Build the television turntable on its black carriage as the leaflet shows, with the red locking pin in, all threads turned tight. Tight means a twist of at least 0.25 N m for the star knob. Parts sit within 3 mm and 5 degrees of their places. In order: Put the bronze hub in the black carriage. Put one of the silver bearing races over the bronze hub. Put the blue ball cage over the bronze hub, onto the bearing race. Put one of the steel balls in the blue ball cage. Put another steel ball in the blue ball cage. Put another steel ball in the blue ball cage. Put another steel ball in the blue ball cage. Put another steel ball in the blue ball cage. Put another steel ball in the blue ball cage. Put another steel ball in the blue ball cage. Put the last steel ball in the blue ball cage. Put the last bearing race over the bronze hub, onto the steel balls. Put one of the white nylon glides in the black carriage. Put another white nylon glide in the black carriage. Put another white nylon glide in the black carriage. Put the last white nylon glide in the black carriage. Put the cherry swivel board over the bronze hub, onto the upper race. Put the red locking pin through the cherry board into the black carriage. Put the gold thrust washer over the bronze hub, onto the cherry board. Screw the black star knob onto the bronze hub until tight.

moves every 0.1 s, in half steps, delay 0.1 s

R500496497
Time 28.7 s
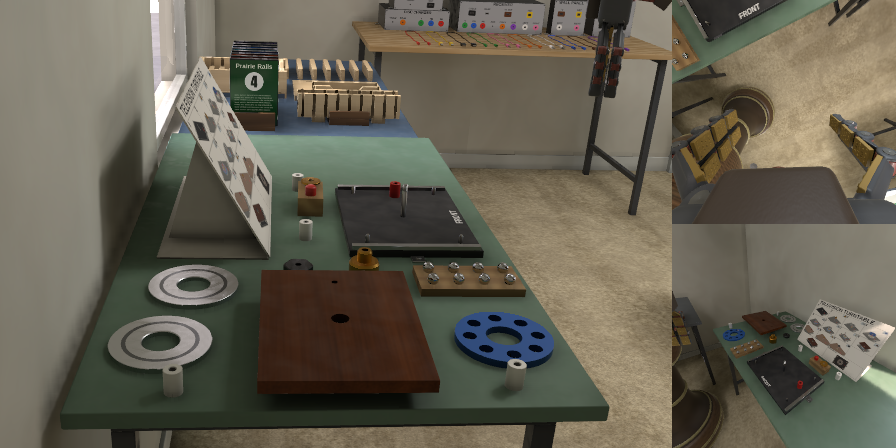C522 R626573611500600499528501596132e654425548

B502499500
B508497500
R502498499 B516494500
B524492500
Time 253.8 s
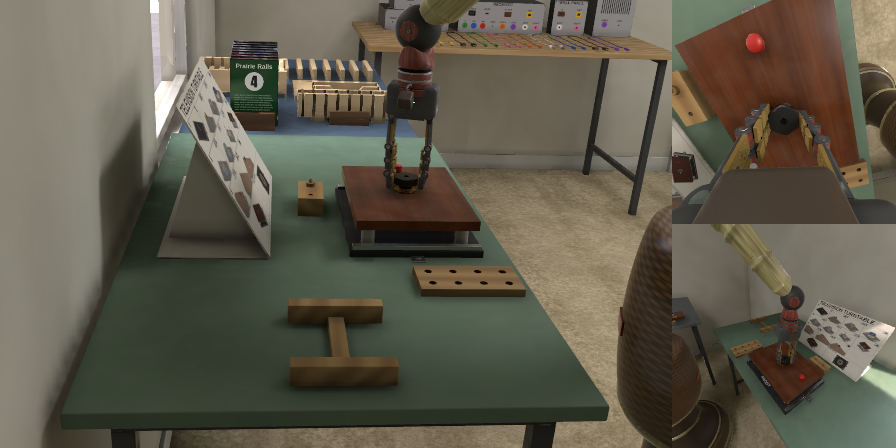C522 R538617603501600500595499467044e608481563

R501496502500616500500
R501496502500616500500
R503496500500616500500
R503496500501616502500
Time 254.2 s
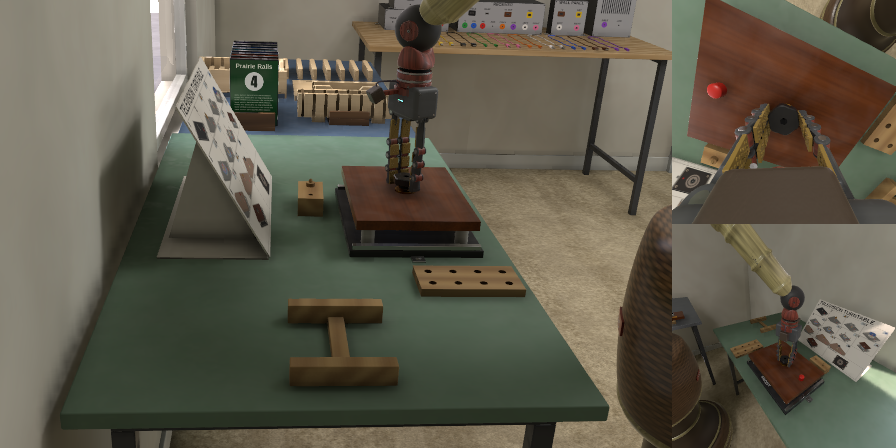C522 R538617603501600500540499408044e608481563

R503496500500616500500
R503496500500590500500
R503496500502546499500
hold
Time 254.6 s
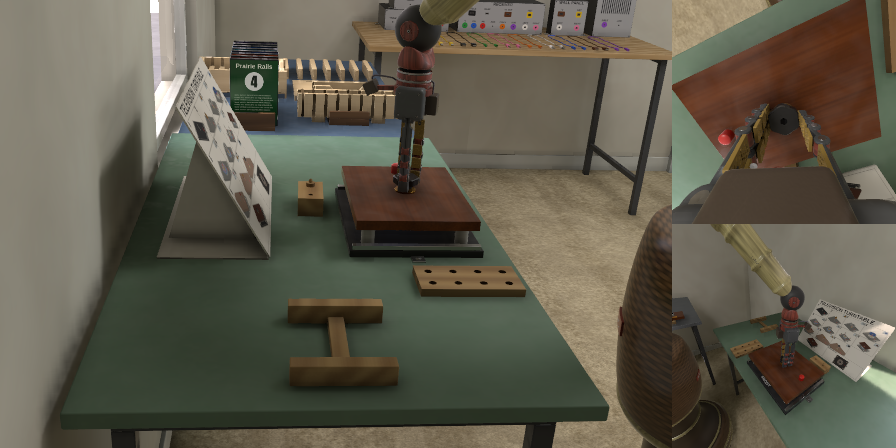C522 R538617603501600500470500405044e608481563

R503496500500502500500
hold
hold
R503496500501500502510
hold
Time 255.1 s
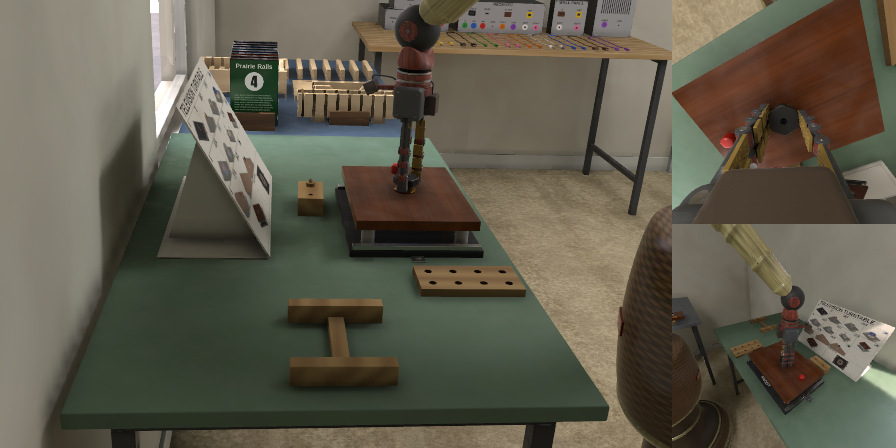C522 R538617603501600500468500405044e608482563

hold
hold
hold
hold
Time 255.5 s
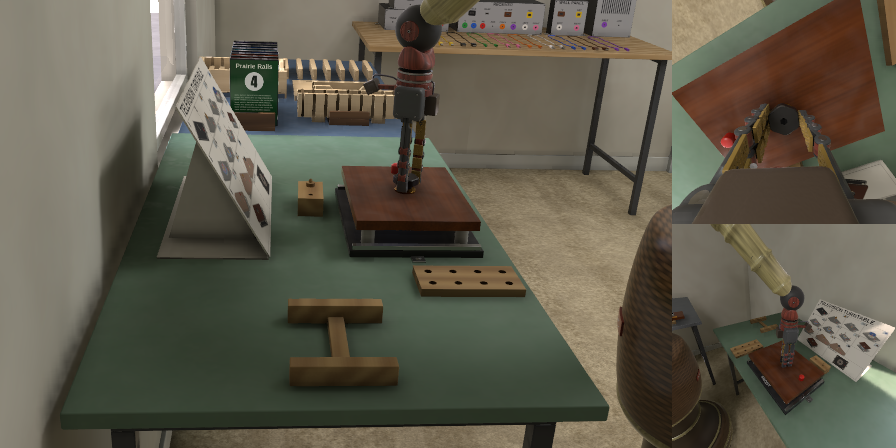C522 R538617603500600500468500405047e608481563

hold
hold
R502498499500474500500
R502496499500430500500
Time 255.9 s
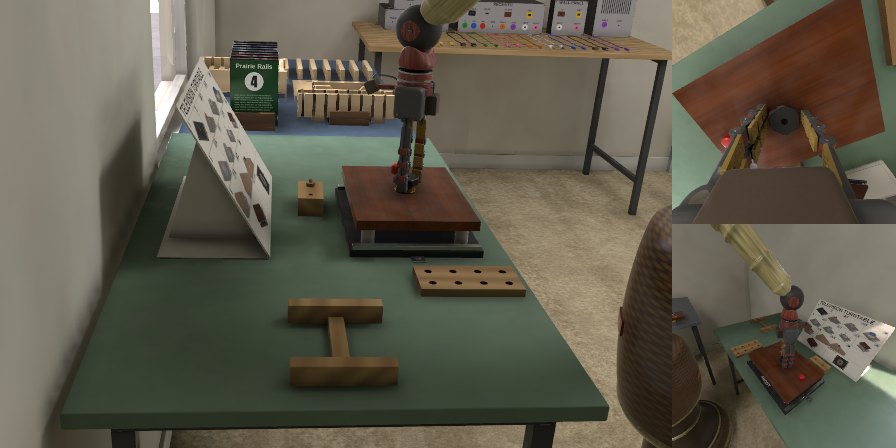C522 R538617603500600500468500405054e608481563

R503496500500396500500
R503496500500386500500
R503498500502384499500
R500496500502384499500
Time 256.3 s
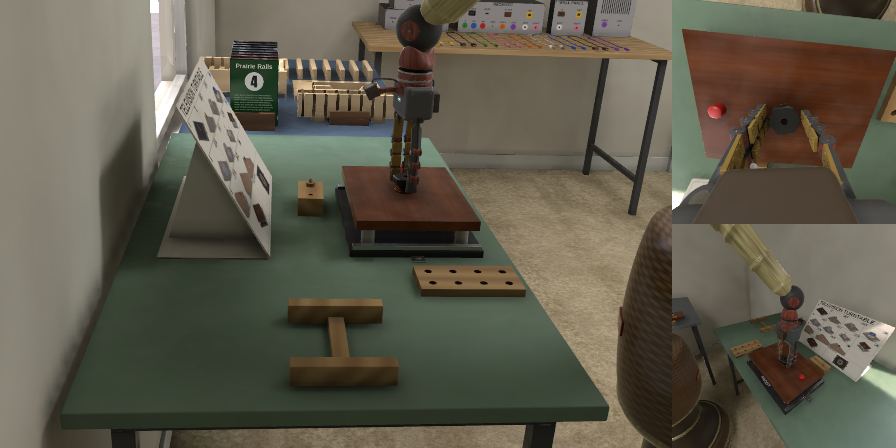C522 R539617603500600500531500405054e609481563

R500496500499384498500
R502496499499384498500
R503498500500386500500
R502498499500386500500
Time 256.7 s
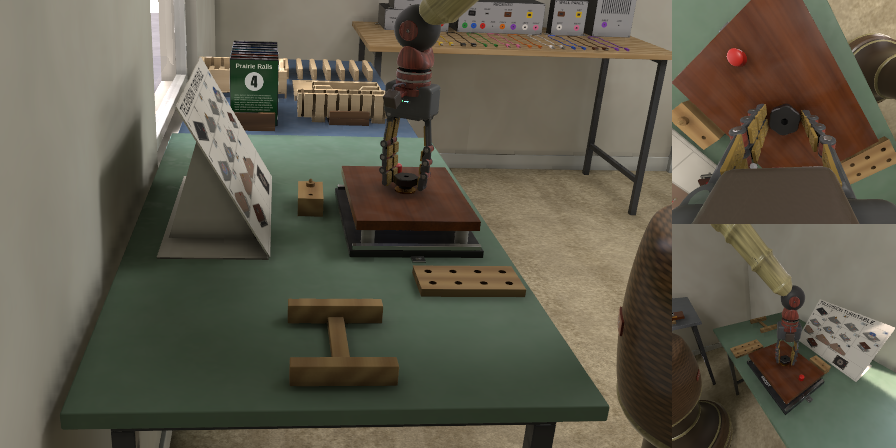C522 R538617604501600500591499459054e608482563

R502496499500384500500
R502496499500384500500
R502496499500384500500
R502498499499384498500
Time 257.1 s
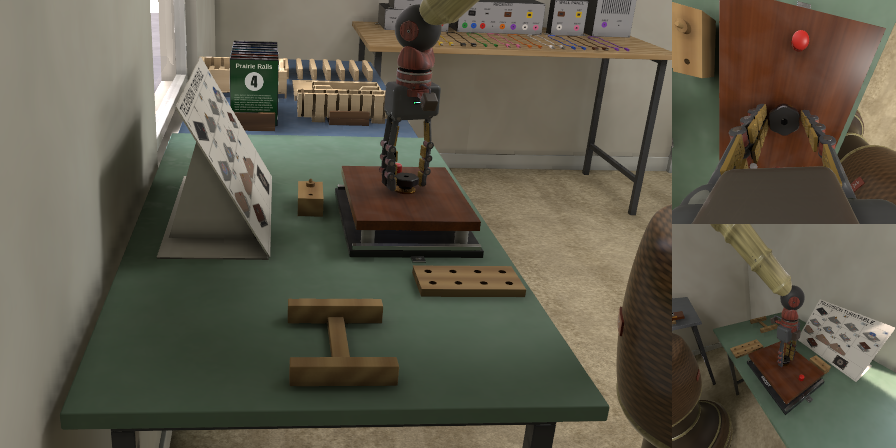C522 R538617603501600500591499540054e608481563

R502496499500384500500
R502496499500384500500
R502496499500386500500
R502498499500386500500
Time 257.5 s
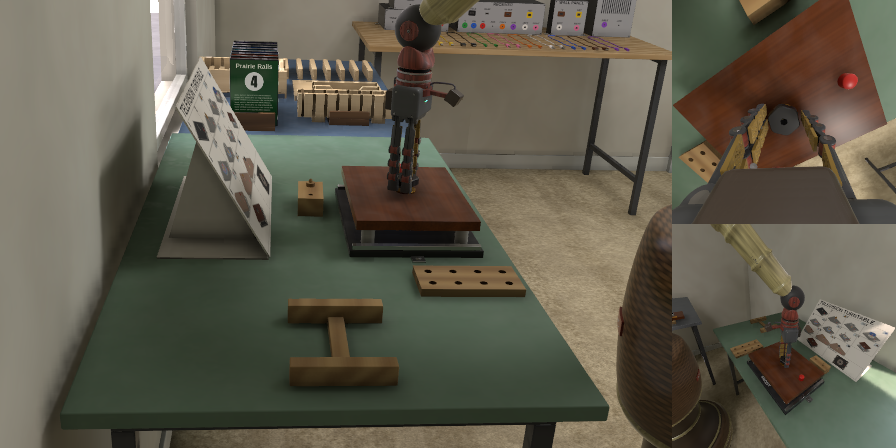C522 R538617603501600500531500595054e608481563

R502498499500384500500
R503496500500384500500
R502496499500384500500
R502496499500384500500
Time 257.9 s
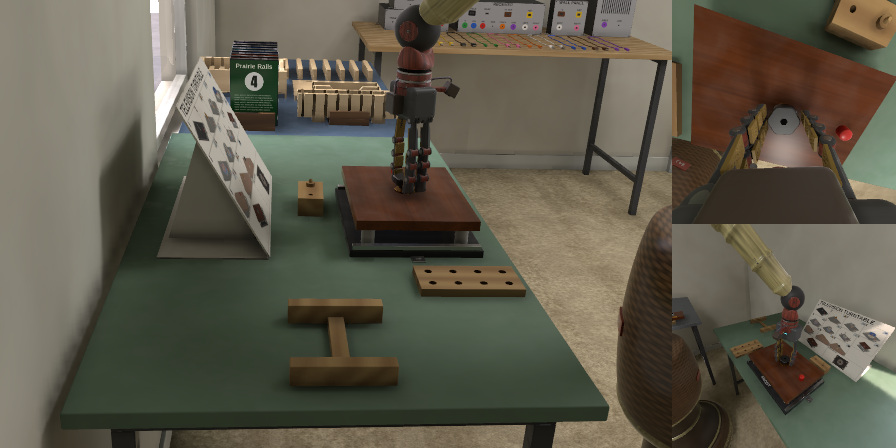C522 R538617603501600500450501587054e608482563

R502498499500384500500
R503496500500384500500
R503496500500386500500
R502496499500386500500
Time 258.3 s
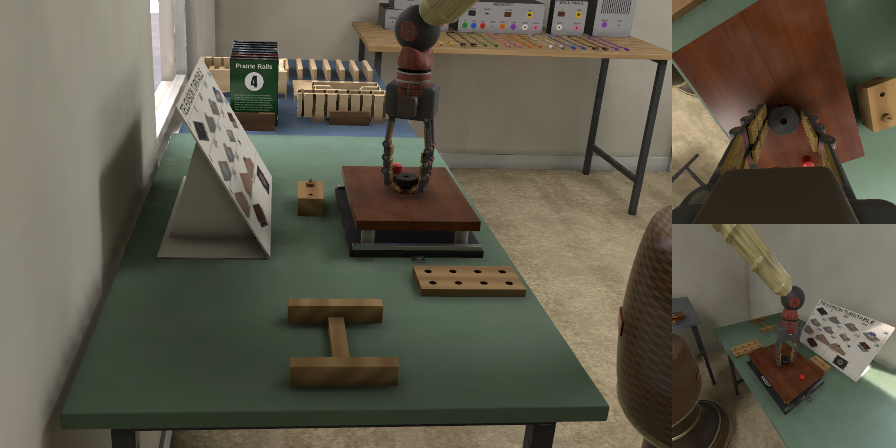C522 R538617603501600500402501521054e608482563

R502498499500384500500
R502498499500384500500
R503496500500410500500
R504496499500454500500
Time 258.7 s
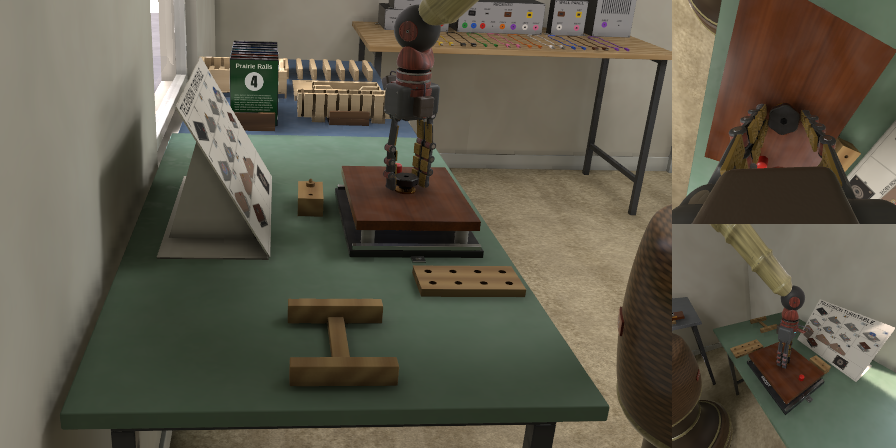C522 R538617603501600500419501442054e608482563

hold
R502496499
R500496500500500500483
hold
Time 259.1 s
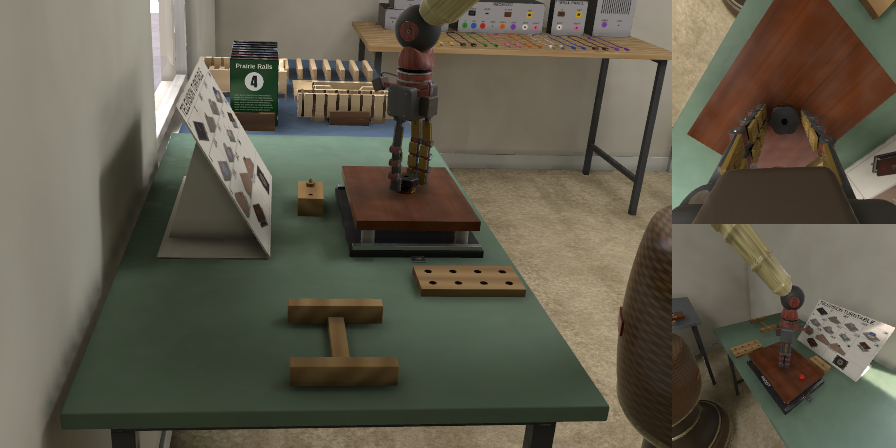C522 R539617603501600500432501426054e608482563

Re488496505
hold
hold
R504498499
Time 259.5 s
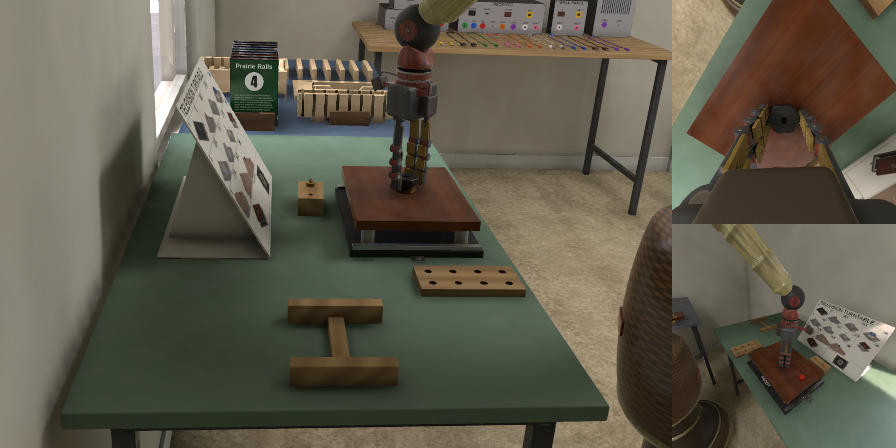C522 R538617603501600500433501426045e608481563

hold
R504498499500500500492
R504498499500526500500
R504498499500570500500
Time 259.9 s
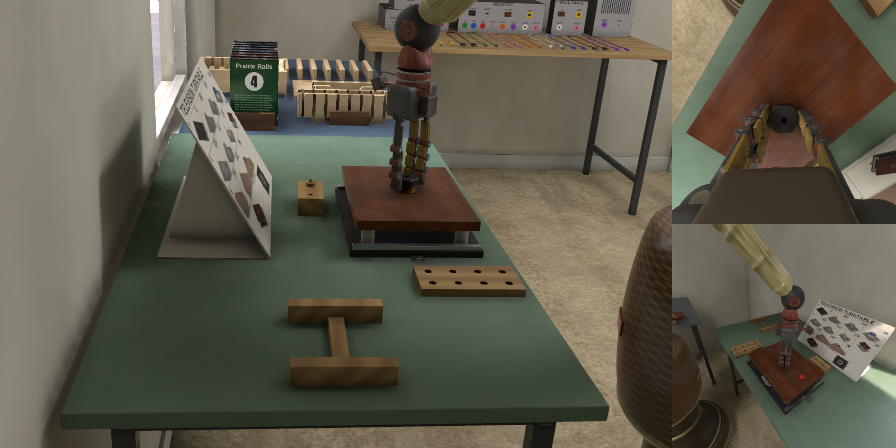C522 R538617603501600500433501426044e608481563

R504498499501604502500
R503498497501616502500
R503498497500618500500
R503498497498616501500
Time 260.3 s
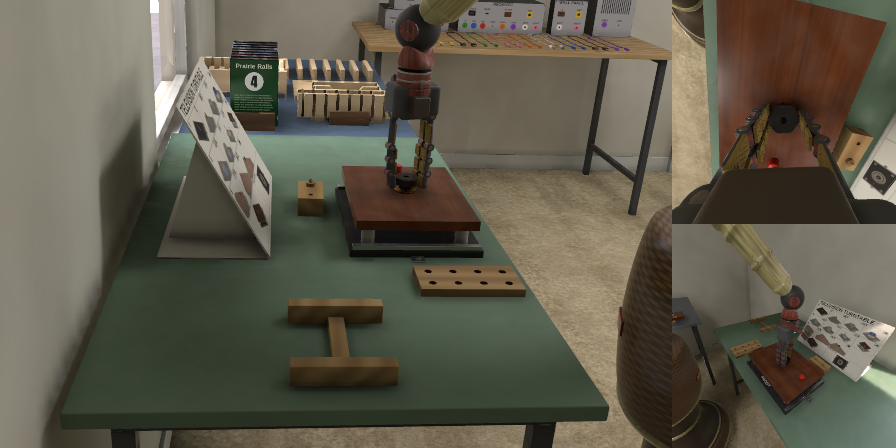C522 R538617603501600501402501480044e608481563

R503498497498616501500
R502498499500616500500
R500498497501616502500
R500498497501616502500
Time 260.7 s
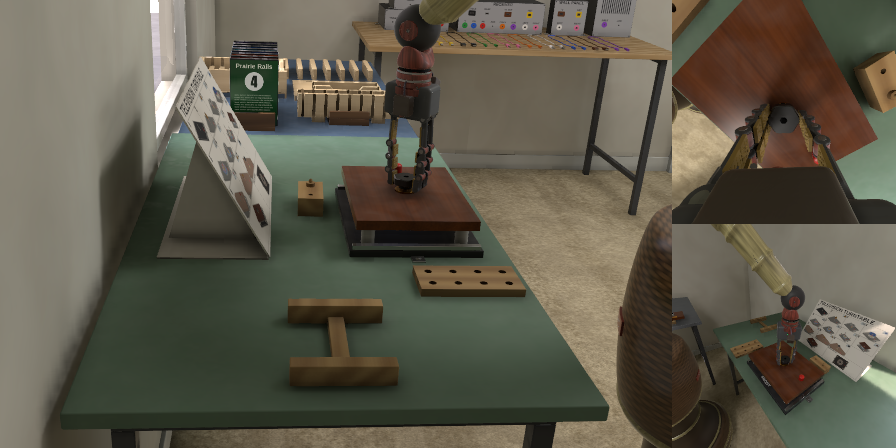C522 R538617604501600500420501560044e608481563

R500498497501616502500
R499498498501616502500
R499498498501616502500
R500498500501616502500
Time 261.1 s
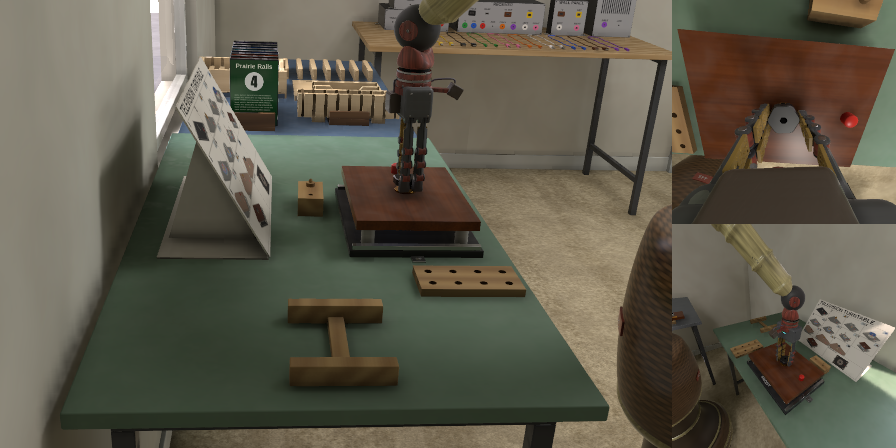C522 R539617603502600500491500600044e608481563

R500498500501616502500
R498498501503616500500
R498498501503616500500
R498498501503616500500
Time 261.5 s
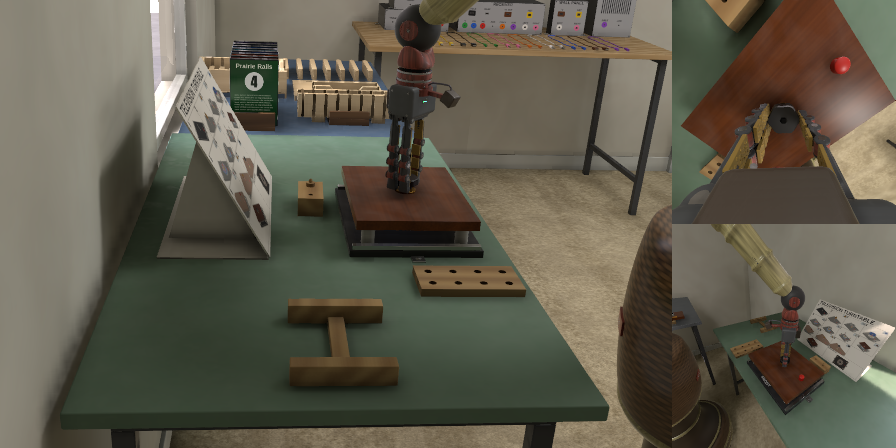C522 R539617603501600499568500573044e608482563

R500498503503616500500
R500498503503616500500
R500498503503616500500
R501498502503616500500
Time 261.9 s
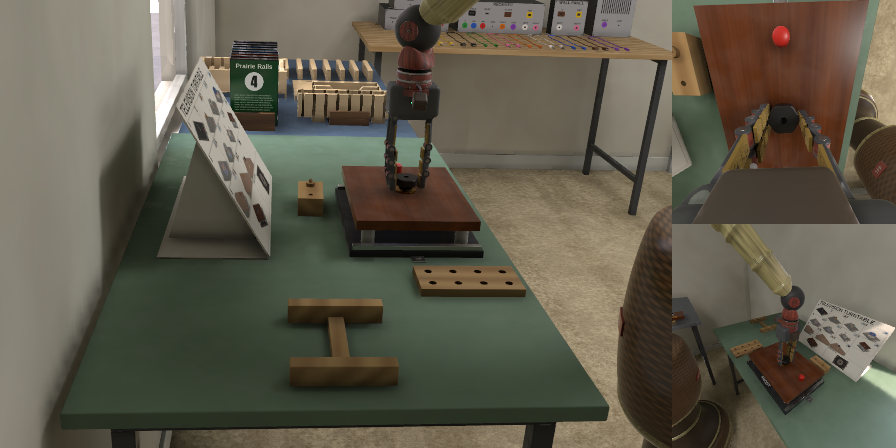C522 R538617603501600499600499499044e608482563

R501498502501616502500
R503498503501616502500
R503498503501616502500
R503498503501616502500
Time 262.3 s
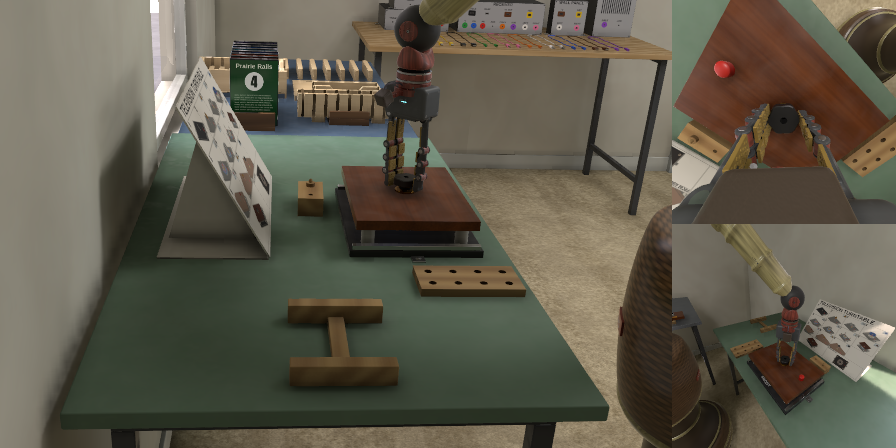C522 R538617603501600500566499425044e608482563

R504498502501616502500
R504498502503616500500
R504498502502590499500
R504498502502546499500
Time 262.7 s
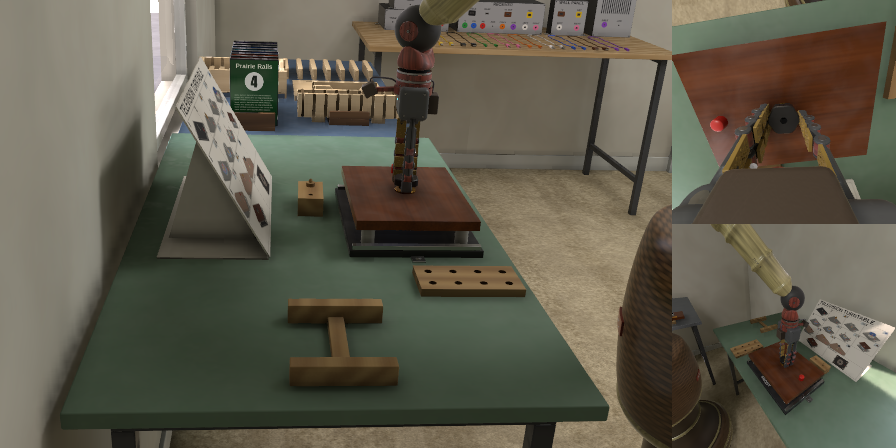C522 R538617603501600500488500401044e608482563

hold
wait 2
R504498499502500499510
hold
hold
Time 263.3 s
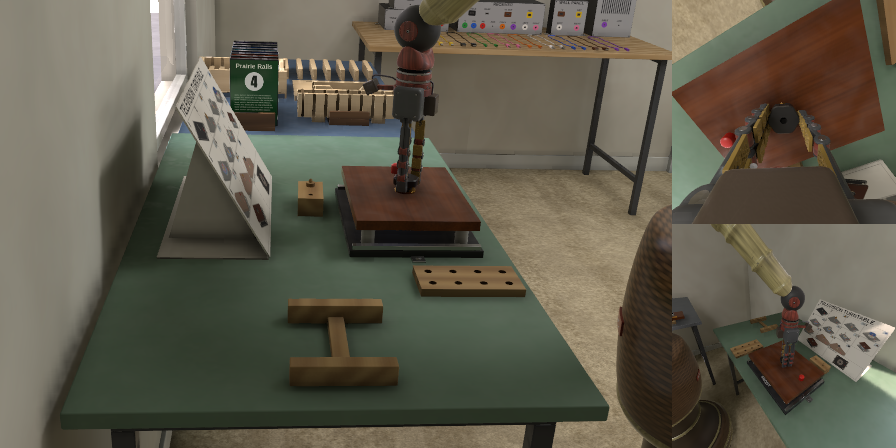C522 R538617603501600500467500405044e608482563

hold
hold
hold
hold
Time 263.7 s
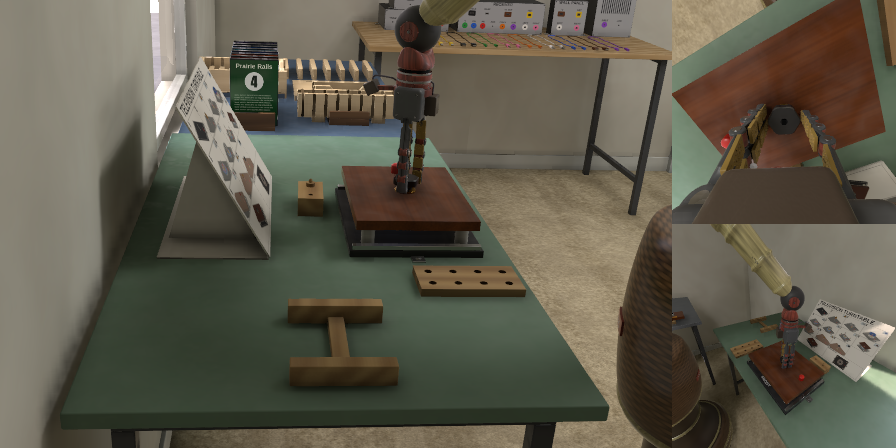C522 R539617603501600500468500405054e608482563

hold
R501496502500474500500
R503496500500430500500
R503496500500396500500
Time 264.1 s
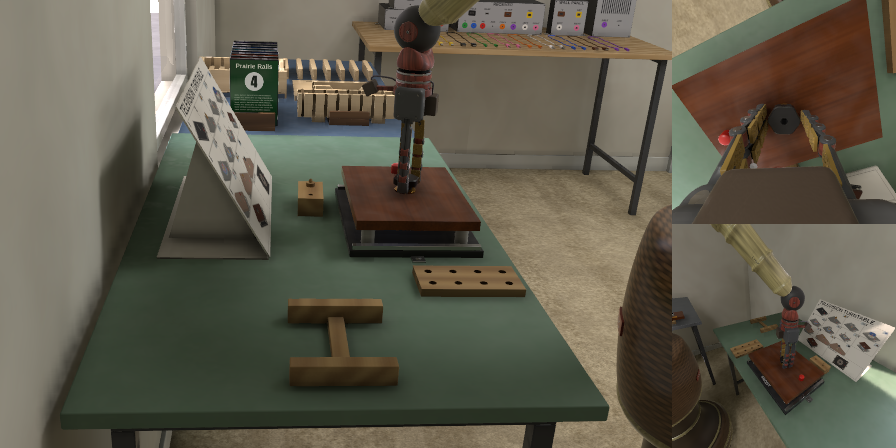C522 R538617603501600500480500402054e608482563

R502498499500386500500
R502498499500384500500
R502498499500384500500
R501496502500384500500
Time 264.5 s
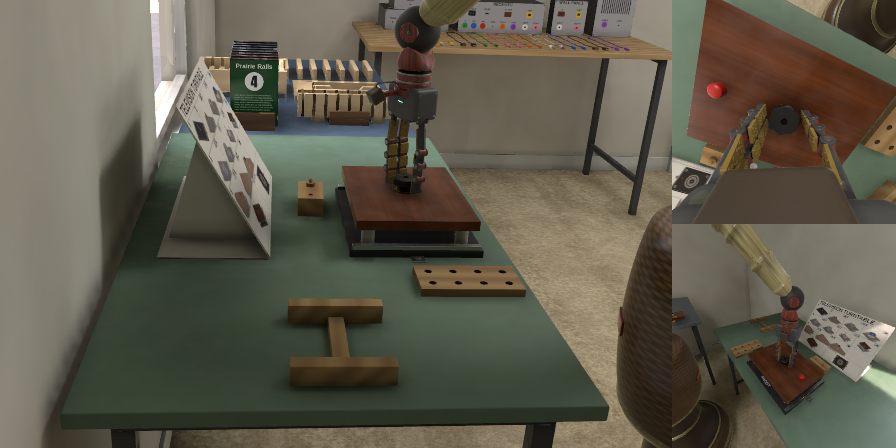C522 R538618603501600501559500419054e608482563

R501496502499384498500
R503496500499384498500
R502496499500386500500
R502496499500386500500
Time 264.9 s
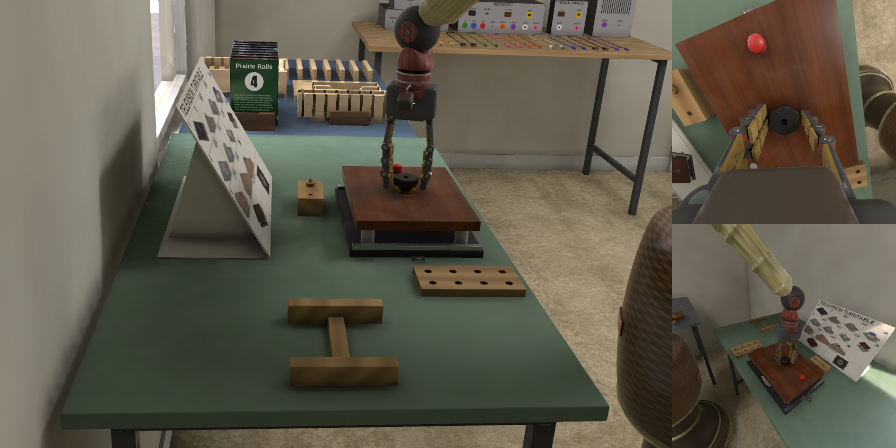C522 R538617604501600500599499489054e608482563

R502496499500384500500
R502498499500384500500
R502498499500384500500
R502496499499384498500
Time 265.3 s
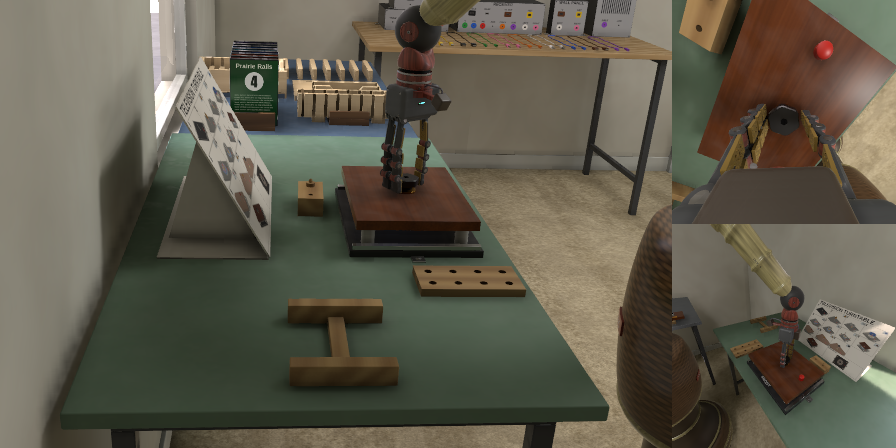C522 R538617603501600500575499567054e608482563

R502496499499384498500
R502496499500386500500
R502498499500386500500
R502496499500384500500
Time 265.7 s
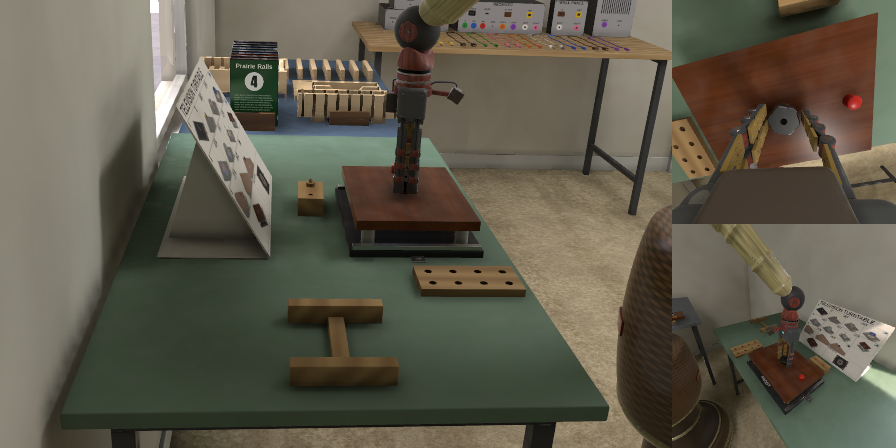C522 R538617603501600500501500600054e608482563

R502498499500384500500
R502496499500384500500
R502496499500384500500
R502496499500384500500
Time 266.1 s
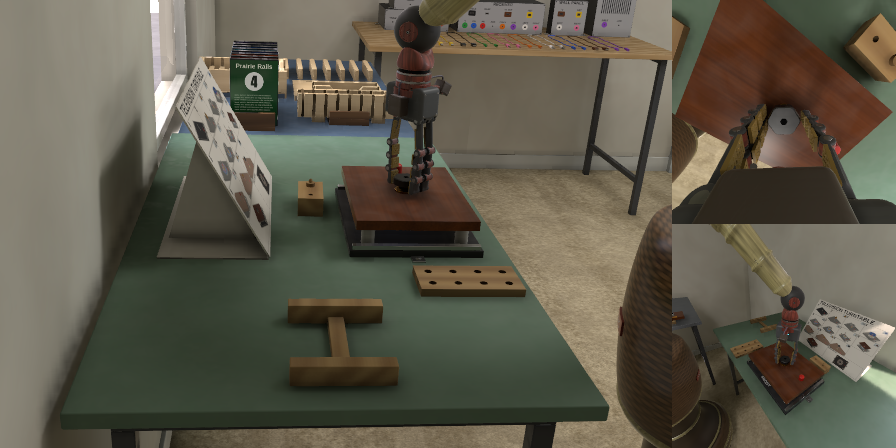C522 R538617603501600500426501567054e608482563

R503498500500384500500
R503498500500384500500
R503496500500386500500
R502496499500386500500
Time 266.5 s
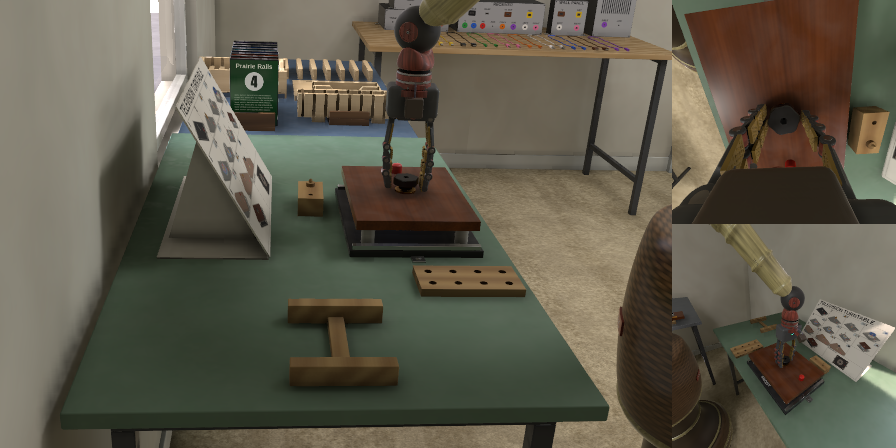C522 R538618603501600500401501490054e608482563

R503496497500384500500
R503496497500408500500
R503496500500454500500
hold
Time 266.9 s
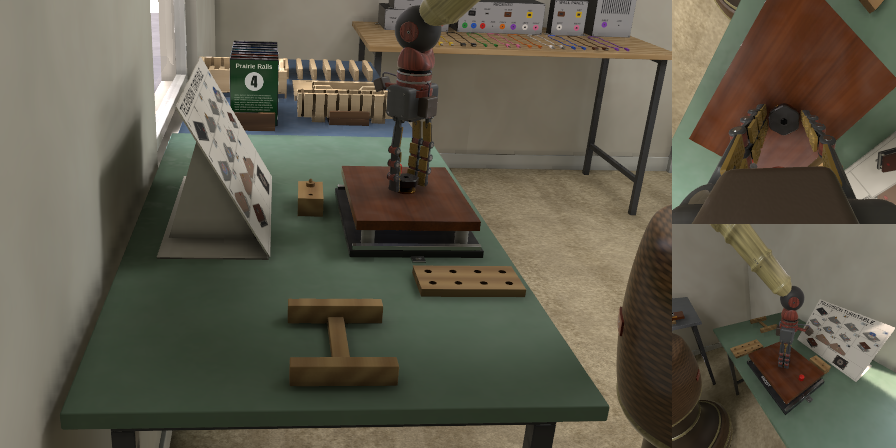C522 R538617603501600500431501427054e608482563

hold
R502498499500500500483
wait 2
R502496499
hold
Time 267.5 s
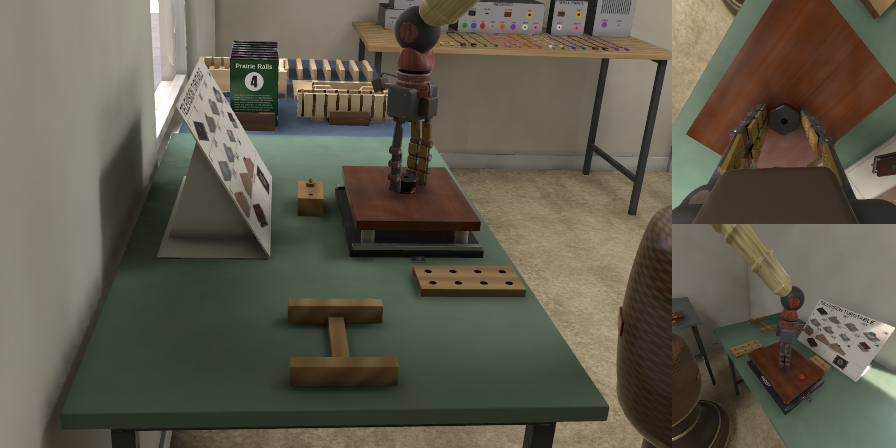C522 R538617603501600500433501426054e608482563

hold
hold
hold
R503496500500500500492
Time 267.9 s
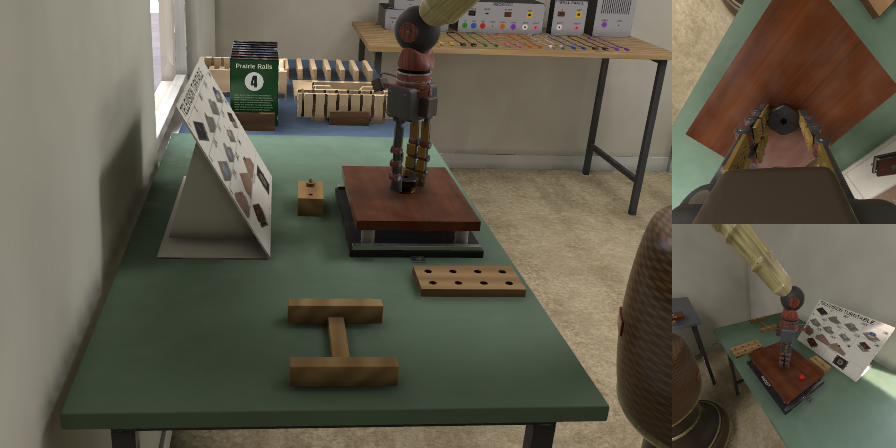C522 R538617603501600500433501426045e608482563

hold
R503496500500526500500
R503496500500570500500
R503496500501604502500
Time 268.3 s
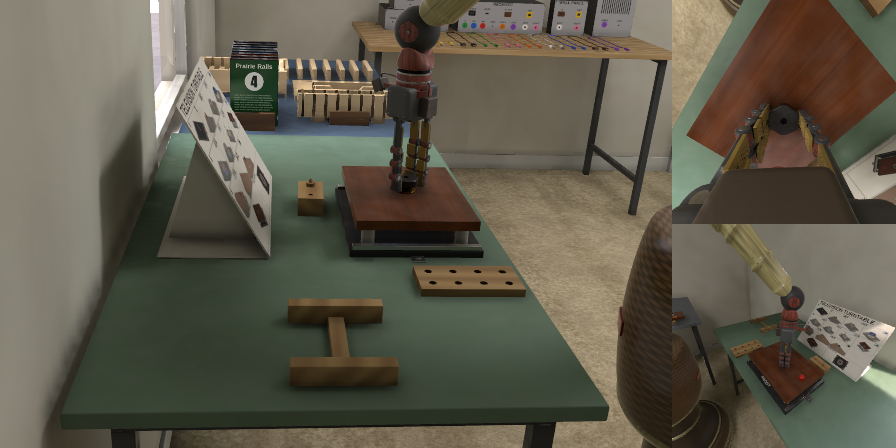C522 R538617603501600500428501430044e608482563

R502496499501614502500
R502496499501616502500
R502496499498616501500
R502496499500616503500
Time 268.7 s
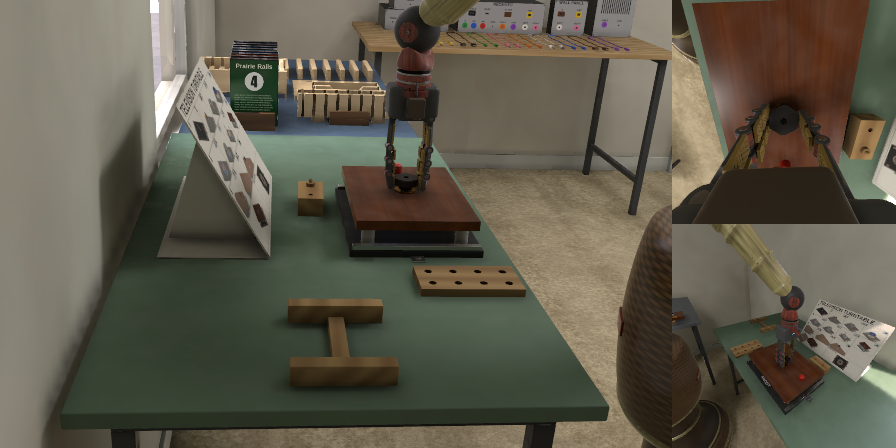C522 R538617603501600500400501502044e608482563

R502496499501616502500
R502496499501616502500
R502496499501616502500
R502496499501616502500
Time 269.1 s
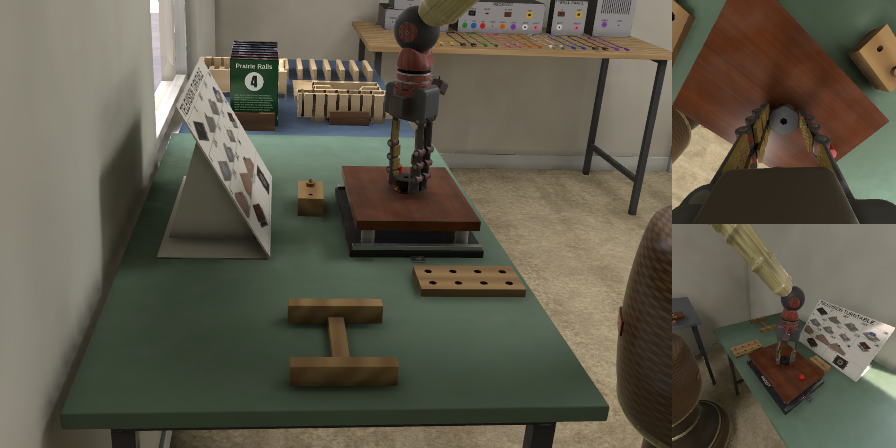C522 R538618603501600500434501575044e608482563

R500496500501616502500
R500496500501616502500
R500496500501616502500
R500496500503614500500
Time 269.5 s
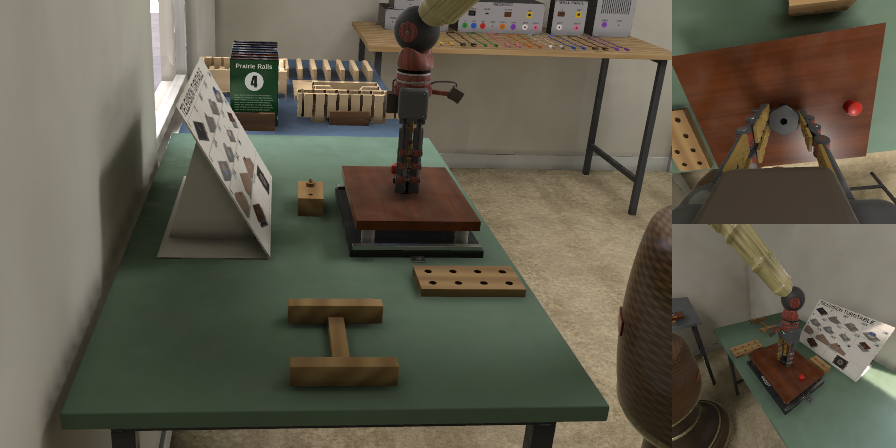C522 R538618603501600499512501599044e608482563

R500496500503614500500
R500496500503616500500
R500496500503616500500
R501496502503616500500
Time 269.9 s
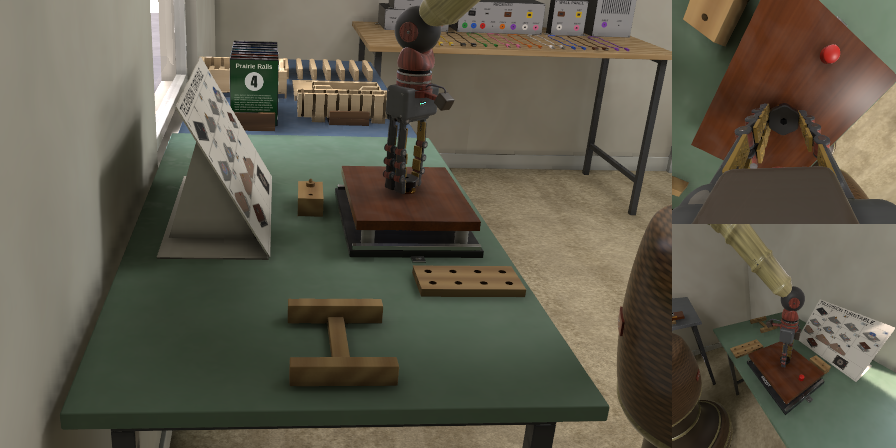C522 R538618603501600499582500558044e608482563

R501496502502616499500
R501496502500616500500
R501496502500616500500
R501496502500616500500
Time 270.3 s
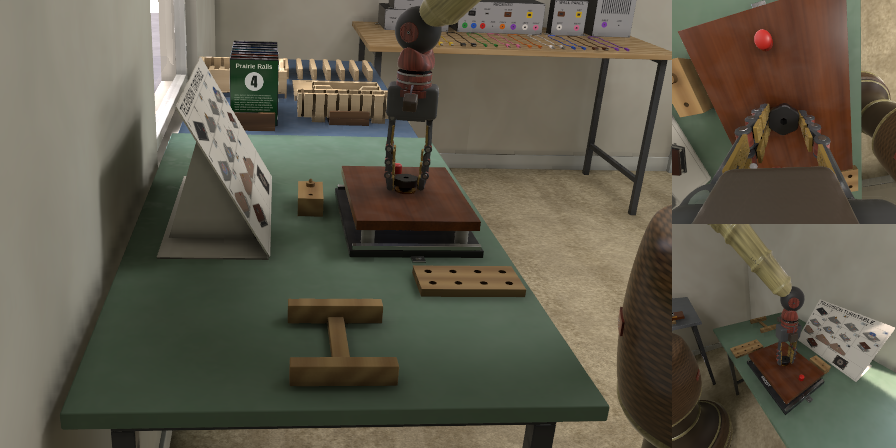C522 R538618603501600500598499478044e608482563

R501496502500616500500
R501496502500616500500
R503496500502616499500
R503496500502616499500
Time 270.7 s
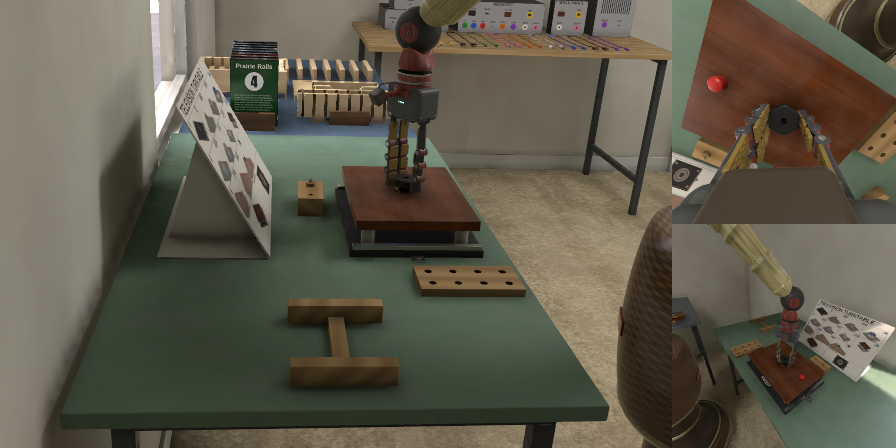C522 R538618603501600500549499413044e608482563

R503496500501616502500
R503496500501590502500
R503496500500546500500
hold
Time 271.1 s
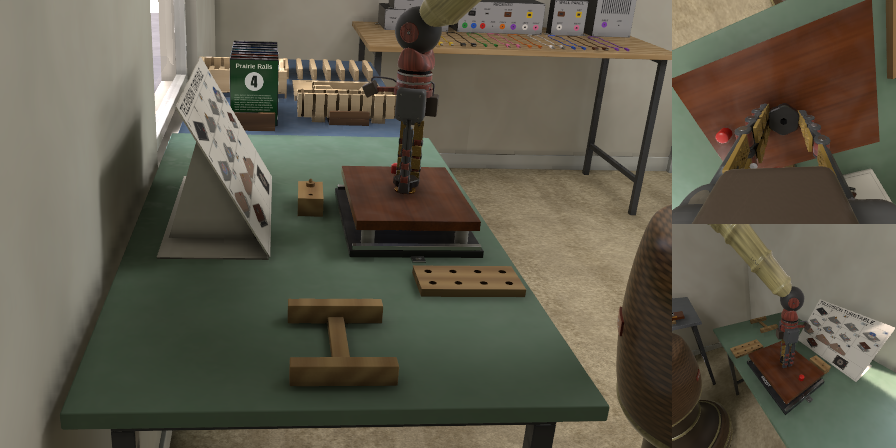C522 R538618603500600500474500404044e608482563

hold
R503496500502500499510
Re488496505
hold
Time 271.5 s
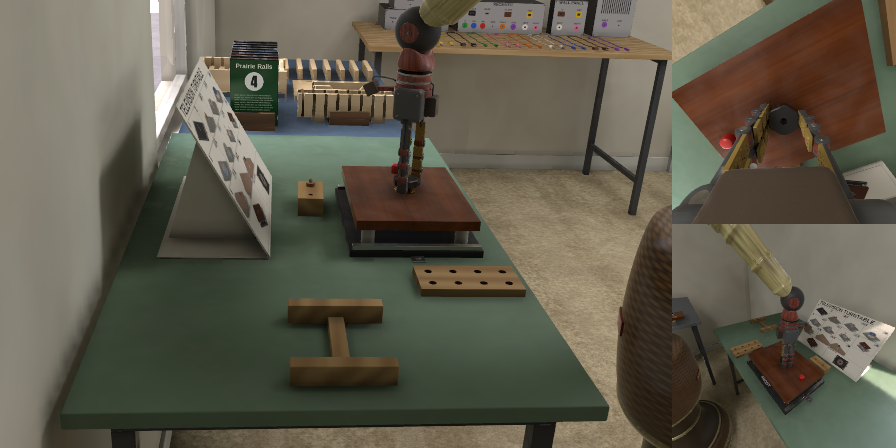C522 R538618603501600500468500405044e608482563

hold
hold
hold
R502498499500492500500
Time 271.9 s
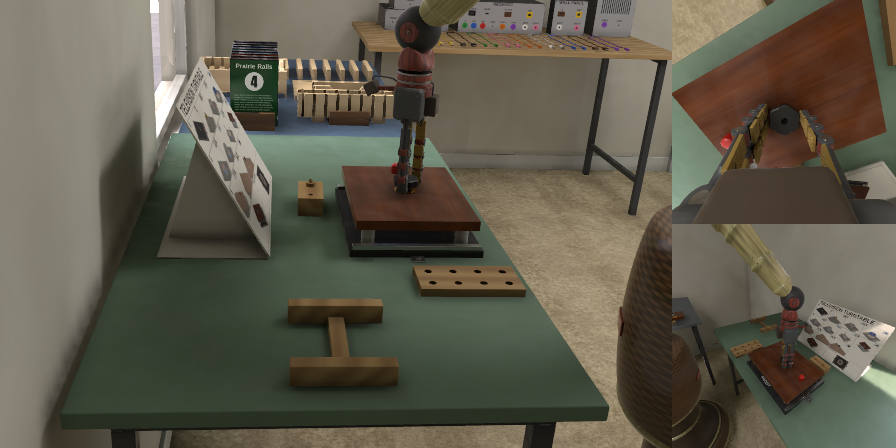C522 R539618603501600500468501405054e608481563

R502498499500454500500
R503498500500412500500
R503496500500390500500
R502496499500386500500
